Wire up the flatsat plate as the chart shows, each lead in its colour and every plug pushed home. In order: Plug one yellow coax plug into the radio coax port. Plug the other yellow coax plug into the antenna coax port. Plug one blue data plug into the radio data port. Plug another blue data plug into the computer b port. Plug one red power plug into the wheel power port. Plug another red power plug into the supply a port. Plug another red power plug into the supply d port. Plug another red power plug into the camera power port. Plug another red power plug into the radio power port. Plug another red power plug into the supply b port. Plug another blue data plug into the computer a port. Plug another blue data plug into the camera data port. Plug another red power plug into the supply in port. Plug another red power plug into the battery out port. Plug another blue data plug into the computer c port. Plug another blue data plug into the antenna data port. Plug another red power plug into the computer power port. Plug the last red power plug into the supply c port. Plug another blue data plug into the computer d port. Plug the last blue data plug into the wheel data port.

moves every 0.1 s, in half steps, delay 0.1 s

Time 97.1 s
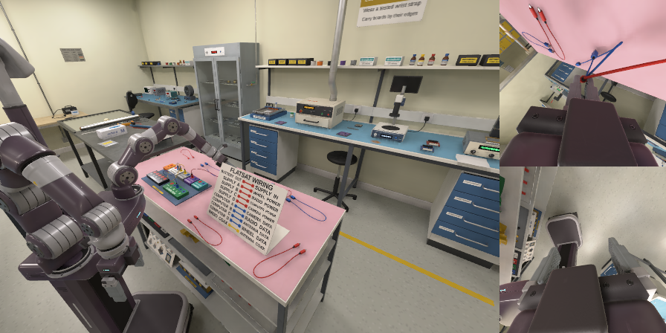C528 R409643344500600499499499400094e357542362 L469659543575566495466546582011e392576509

L392480523454448513500
L388490524454446513500
L385498525454444513500
L385500525453442511500
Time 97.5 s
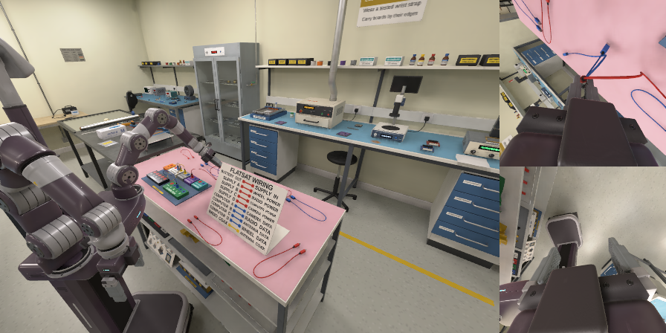C528 R409643344500600499499499400094e357542362 L446656548571570500437564544011e380566509

L387500524455440508500
L387500524456440506500
L387500524458438506500
L387500526458436504500
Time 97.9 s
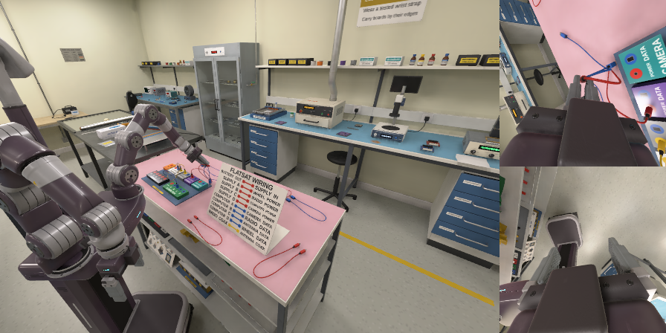C528 R409643344500600499499499400094e357542362 L422656554567574506426567491011e368561510

L387498526459434501500
L385500527461434501500
L385500527463434498500
L387500526464432496500
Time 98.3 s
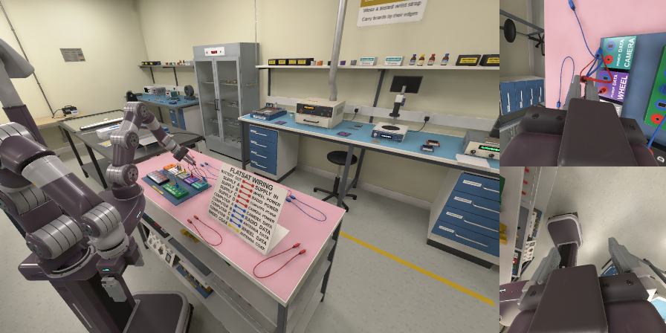C528 R409643344500600499499499400094e357542362 L398656560562577515443557440011e356557510

L387500526466432495500
L387500526468432495500
L385500528470432493500
L385502528471432490500
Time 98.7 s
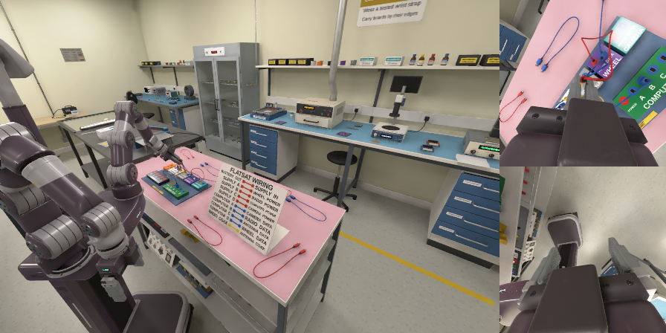C528 R409643344500600499499499400094e357542362 L374657565556579525484540410011e345556510

L385506527473432490500
L387510526473432490500
L387514528475434487500
L387518528476436487500
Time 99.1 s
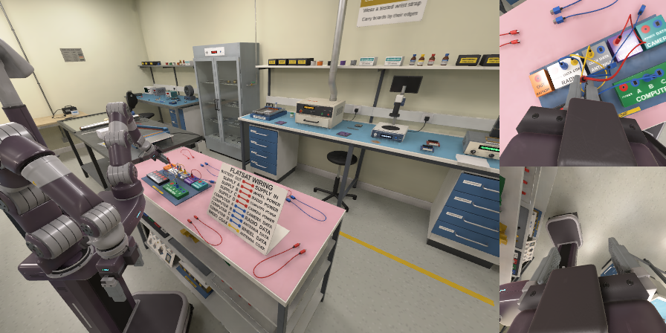C528 R408643344500600500499500400094e357542362 L350658571549580534533520408011e334557510

L393520525478440487500
L403526522483444488500
L428538517488458493500
L455548510493474496500
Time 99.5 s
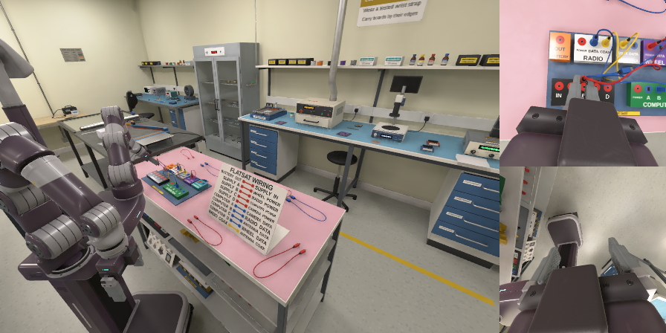C528 R408642344500600500499500400094e357542362 L328664577541581541568502427011e323563513

L478546503498488499500
L494538499
L500524498
L501510498
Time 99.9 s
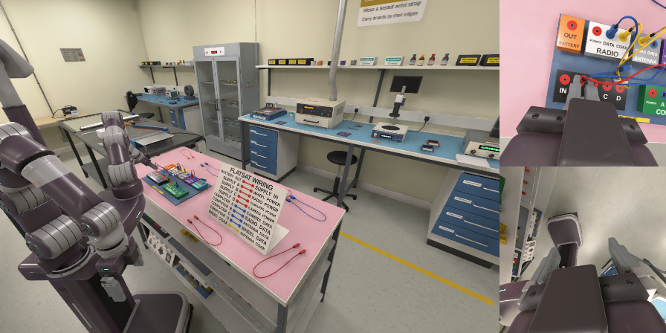C528 R408642344500600499499499400094e357542362 L324673578539582542574500432011e319569517

hold
hold
hold
hold
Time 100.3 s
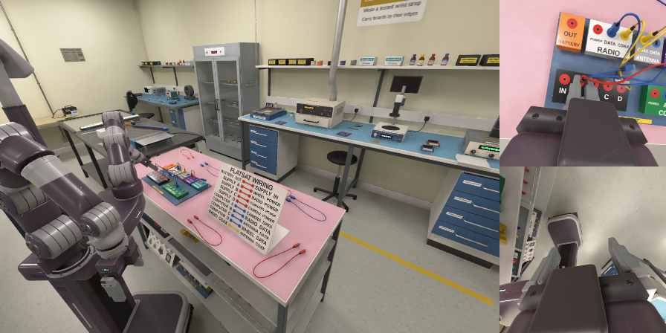C528 R408643344500600499499499400094e357542362 L324674578539582543574500433011e319570517

hold
L503498497
hold
hold
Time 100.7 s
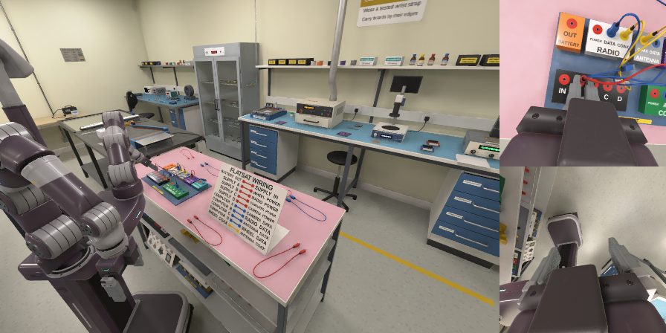C528 R408642344500600499499499400094e357542362 L325674578539582543574500433011e319570517

hold
hold
L504490499
L505480497
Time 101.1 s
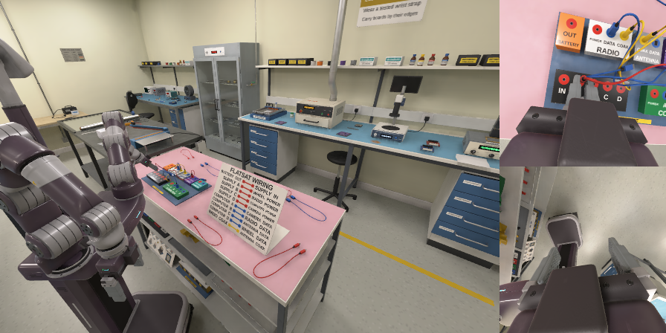C528 R408642344500600499499499400094e357542362 L325674578539582543574500433011e319570517

L511464495
L515452494
L519444492
L521440493502504501500
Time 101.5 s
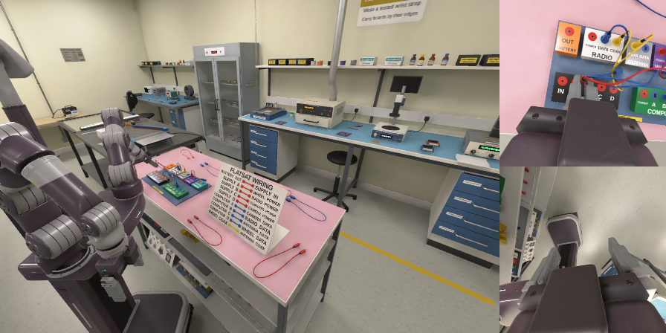C528 R408642344500600499499499400094e357542362 L327666577539582543574500433011e321565514

L529436493507512504500
L539434491512520507500
L549430491519526512500
L557426491524532515500
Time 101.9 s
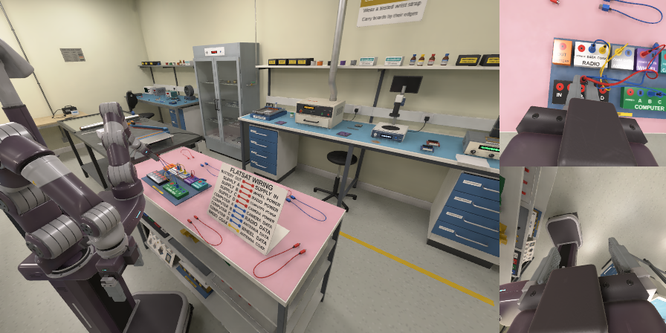C528 R408642344500600499499499400094e357542362 L334653576539580545567508426011e327557507

L561424490526536515500
L561426490528538516500
L562428492528538516500
L564430491528536516500
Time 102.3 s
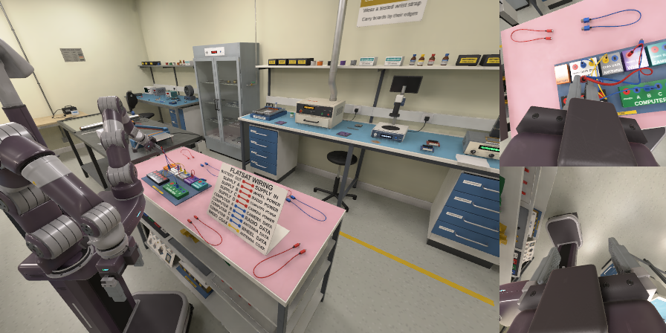C528 R409643344500600499499499400094e357542362 L347637574542576550544531416011e335548497

L570436490530538516500
L576442491530540514500
L580448490528542514500
L580448490528542514500
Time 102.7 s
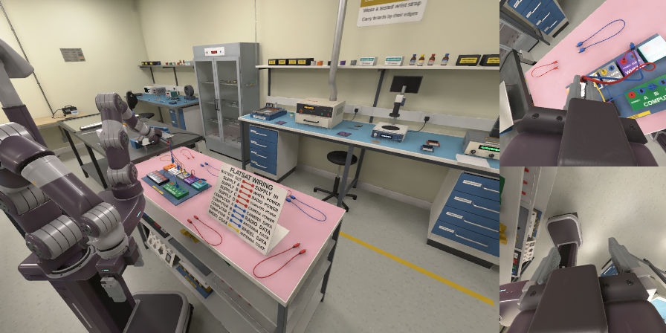C528 R409643344500600499499499400094e357542362 L362624572547571553515553416011e342543487

L582450489530542514500
L584450489531542511500
L584452491531540511500
L584452491531540511500
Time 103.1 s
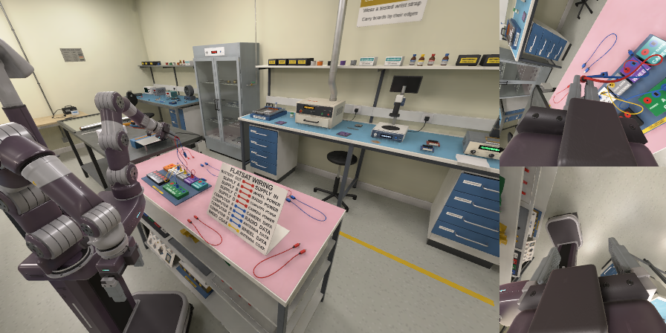C528 R409643344500600499499499400094e357542362 L380614570556565552484570430011e346541481

L586458488531540509500
L588460488531540509500
L589462488531540509500
L589464488532540507500
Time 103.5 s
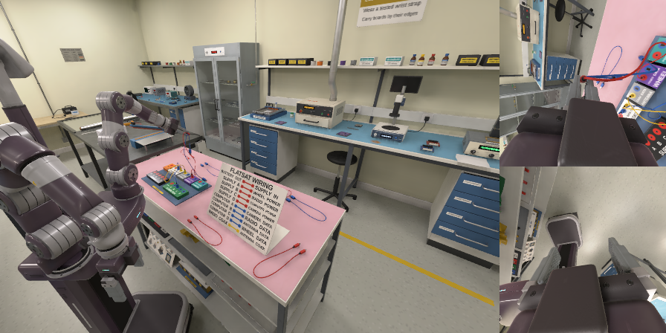C528 R409643344500600499499499400094e357542362 L398605567565559548461580455011e349541479

L589466488532540505500
L588468490532538505500
L586476490530536505500
L584486489528534506500
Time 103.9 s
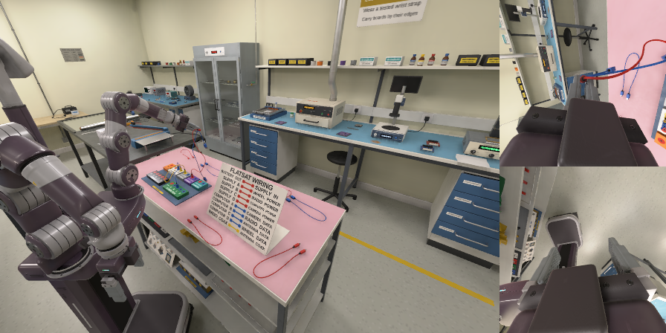C528 R409643344500600499499499400094e357542362 L417599565574552541448584487011e353541481

L582496489526534506500
L580504490526532506500
L578510492526532506500
L578510492526530504500
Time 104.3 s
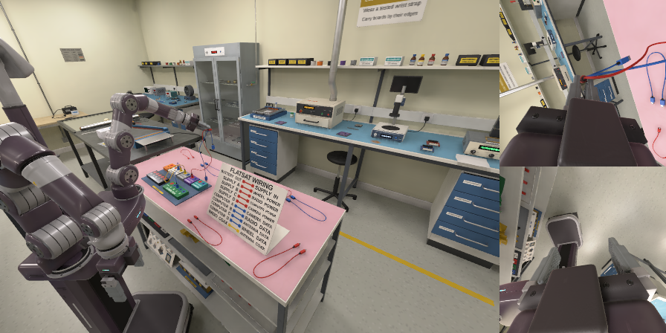C528 R409643344500600499499499400094e357542362 L435599563580550532443581516011e359544486

L578510492527530502500
L578510492527528502500
L576510493529528502500
L570510492527526502500
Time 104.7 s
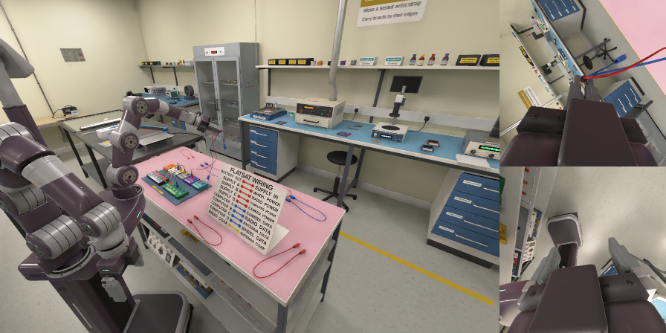C528 R409643344500600499499499400094e357542362 L452601561585547524447573543011e367548493

L544506494518516500500
hold
hold
hold
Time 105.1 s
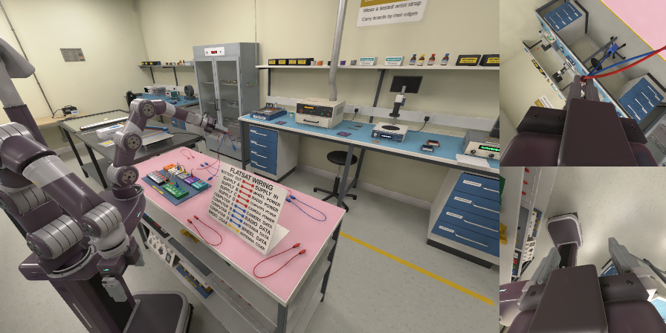C528 R409643344500600499499499400094e357542362 L460603561587545521451567556011e372552496

L498498499
hold
L498500499
L496498499
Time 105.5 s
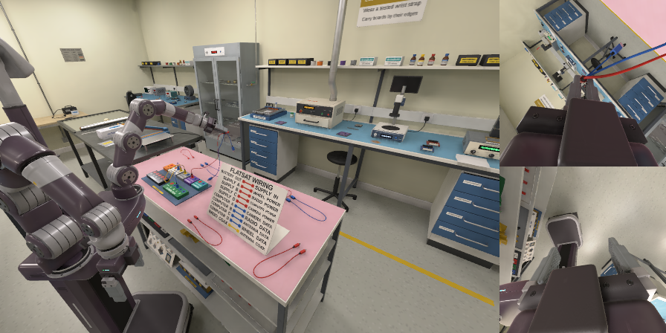C528 R409643344500600499499499400094e357542362 L460603561587545521452567556011e372552496

hold
hold
hold
hold
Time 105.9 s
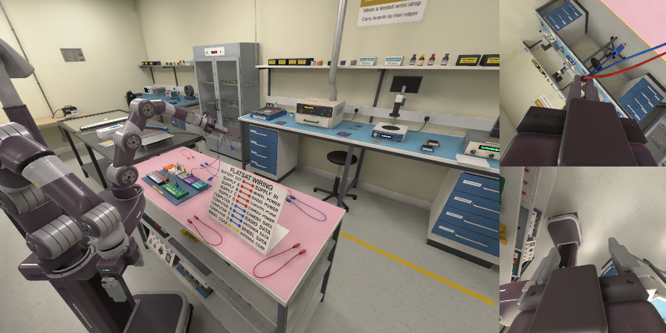C528 R409643344500600499499499400094e357542362 L459603561587545521452567556011e372552496

hold
hold
hold
hold
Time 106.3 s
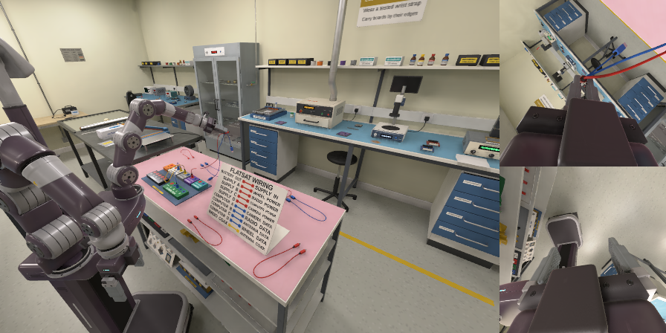C528 R409643344500600499499499400094e357542362 L459603561587545521451567556011e372552496

hold
hold
L505506495502504501500
L515518493505508503500
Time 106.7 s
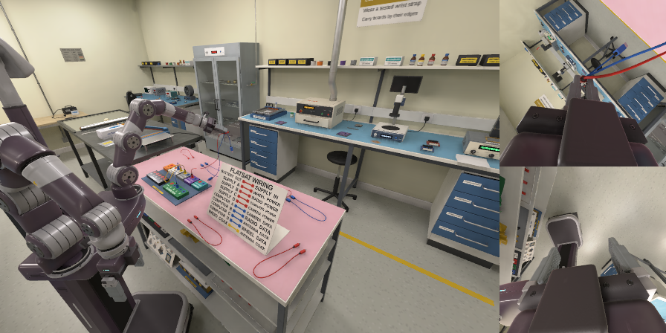C528 R409643344500600499499499400094e357542362 L459603561587545520452567556011e372552496

L526532488509514504500
L537546483513518505500
L543552482518520506500
L545556481520522506500
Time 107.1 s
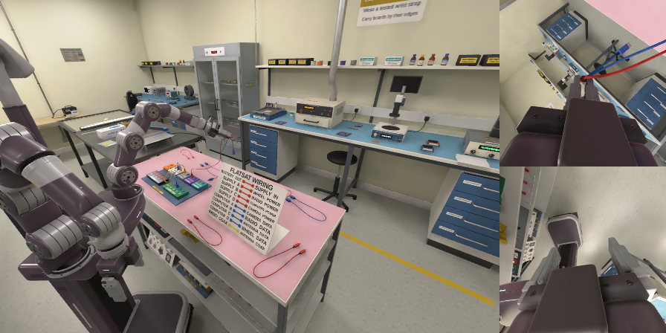C528 R409643344500600499499499400094e357542362 L466611558587548514456561566011e376556499

L545558479520522506500
L543560480520522506500
L538562479520522506500
L534568478518522506500
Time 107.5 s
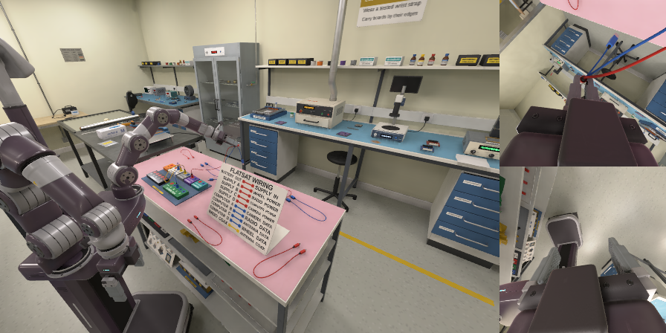C528 R409643344500600499499499400094e357542362 L476624555586551507465548581011e384564504

L529572475517522504500
L527574475517522504500
L527574475517522504500
L528576477517520504500
